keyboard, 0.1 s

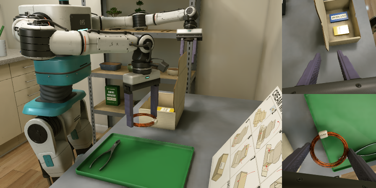R 2 345 756, 0 100 0, -73 0 -68, 102. L 232 226 1186, -12 88 -46, -95 3 31, 45. Base. Camera 454, 0 32 95, 100 1 0

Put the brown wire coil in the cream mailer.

R> d5 r3 w23 x6
